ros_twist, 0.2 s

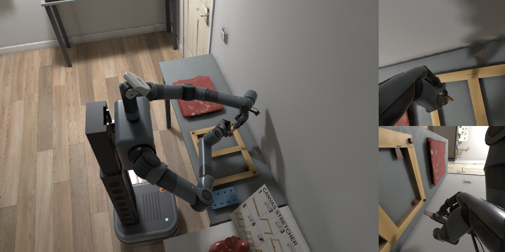R 571 76 165, 80 6 -60, -6 100 2, 18, tips 17 22 123, 26 70 125, 6 44 75, -13 40 67. L 630 133 120, -64 -33 -69, -54 -45 71, 0, tips 17 -37 123, 24 -52 124, 6 -44 65, -13 -42 58. Base. Camera 133 -909 1575, 12 60 -79, 98 -18 2

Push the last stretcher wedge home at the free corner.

right_twist: {linear: {x: -0.035, y: 0.108, z: -0.056}, angular: {x: -0.02, y: -0.56, z: 0.30}}
right_gripper: {position: 0.019}
right_thumb: {thumb_x: 0.000, thumb_y: 0.000, thumb_z: 0.000}
right_index: {index_x: 0.000, index_y: 0.000, index_z: 0.000}
right_middle: {middle_x: 0.000, middle_y: 0.000, middle_z: 0.000}
right_ring: {ring_x: 0.000, ring_y: 0.000, ring_z: 0.000}
left_twist: {linear: {x: 0.000, y: 0.000, z: 0.000}, angular: {x: 0.00, y: 0.00, z: 0.00}}
left_gripper: {position: 0.000}
left_thumb: {thumb_x: 0.009, thumb_y: 0.000, thumb_z: 0.002}
left_index: {index_x: 0.000, index_y: 0.000, index_z: 0.000}
left_middle: {middle_x: 0.000, middle_y: 0.000, middle_z: 0.000}
left_ring: {ring_x: 0.000, ring_y: 0.000, ring_z: 0.000}
cmd_vel: {linear: {x: 0.000, y: 0.000}, angular: {z: 0.00}}
